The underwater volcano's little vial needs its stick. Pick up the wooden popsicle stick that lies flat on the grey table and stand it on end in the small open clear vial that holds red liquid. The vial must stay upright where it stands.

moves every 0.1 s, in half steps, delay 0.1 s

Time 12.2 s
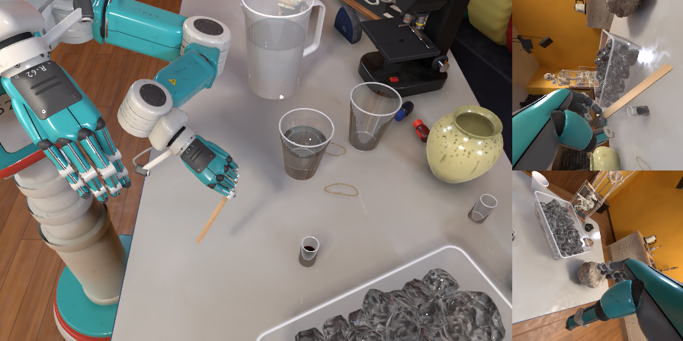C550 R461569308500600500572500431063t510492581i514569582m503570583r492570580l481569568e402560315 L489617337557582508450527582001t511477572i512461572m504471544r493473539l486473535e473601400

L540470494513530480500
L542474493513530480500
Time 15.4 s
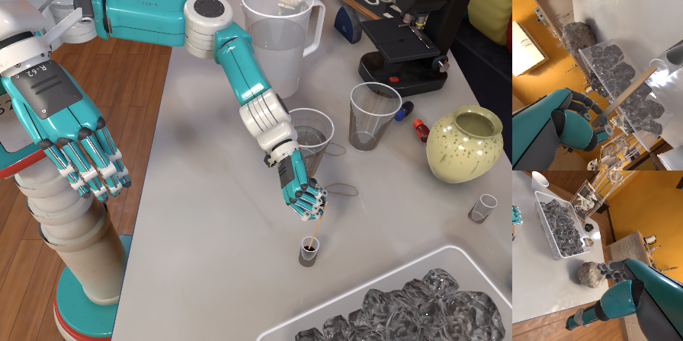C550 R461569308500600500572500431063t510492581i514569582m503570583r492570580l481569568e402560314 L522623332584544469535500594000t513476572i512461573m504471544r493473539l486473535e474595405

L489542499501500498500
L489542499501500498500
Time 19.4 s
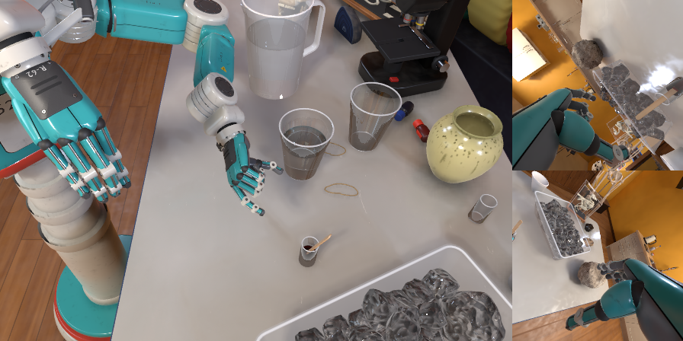C550 R461569308500600500572500431063t510492581i514569582m503570583r492570580l481569568e402560314 L502620338585543469535497594046t510508580i510431580m504471549r494474544l485474539e471601418

hold
hold
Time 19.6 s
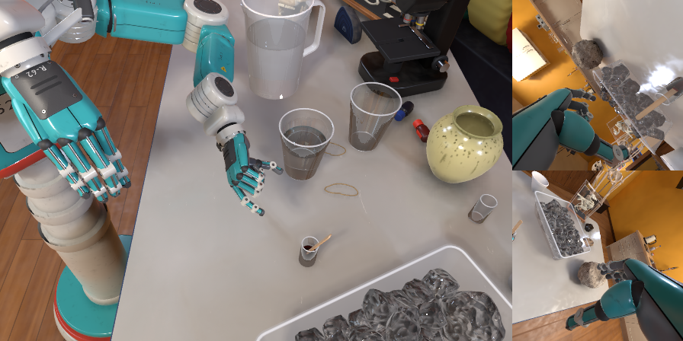C550 R461569308500600500572500431063t510492581i514569582m503570583r492570580l481569568e402560314 L502620338585543469535497594046t510508580i510431580m504471549r494474544l485474539e471601418

hold
hold
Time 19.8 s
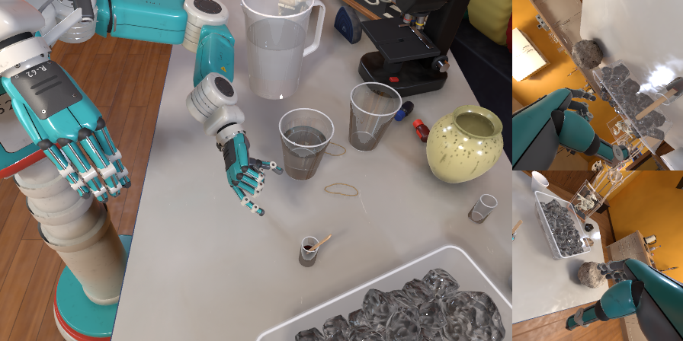C550 R461569308500600500572500431063t510492581i514569582m503570583r492570580l481569568e402560314 L502620338585543469535497594046t510508580i510431580m504471549r494474544l485474539e471601418

hold
hold
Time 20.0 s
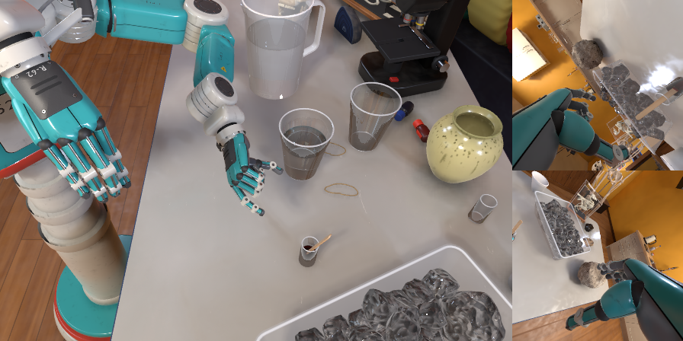C550 R461569308500600500572500431063t510492581i514569582m503570583r492570580l481569568e402560314 L502620338585543469535497594046t510508580i510431580m504471549r494474544l485474539e471601418

hold
hold
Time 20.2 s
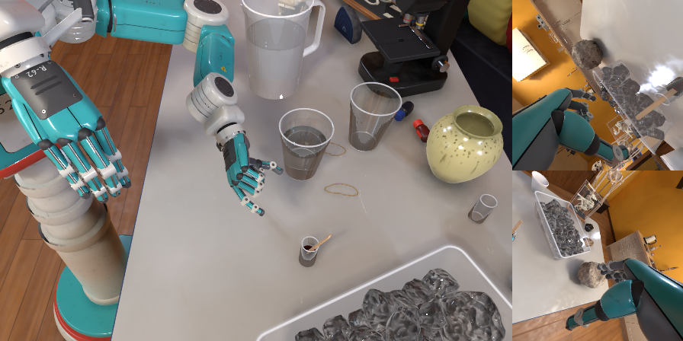C550 R461569308500600500572500431063t510492581i514569582m503570583r492570580l481569568e402560314 L502620338585543469535497594046t510508580i510431580m504471549r494474544l485474539e471601418

hold
hold
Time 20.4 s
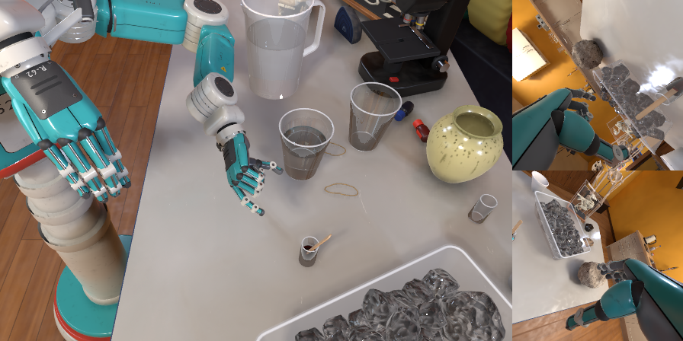C550 R461569308500600500572500431063t510492581i514569582m503570583r492570580l481569568e402560314 L502620338585543469535497594046t510508580i510431580m504471549r494474544l485474539e471601418

hold
hold
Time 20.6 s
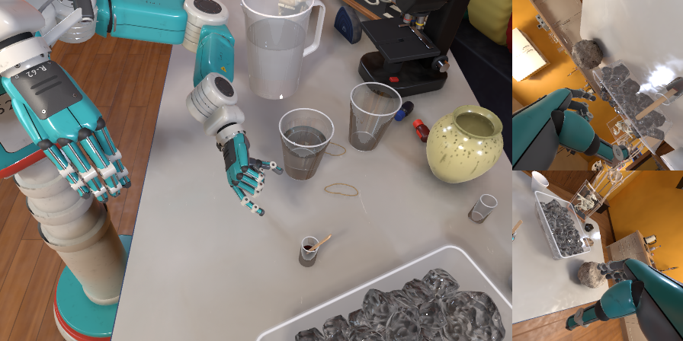C550 R461569308500600500572500431063t510492581i514569582m503570583r492570580l481569568e402560314 L502620338585543469535497594046t510508580i510431580m504471549r494474544l485474539e471601418

done
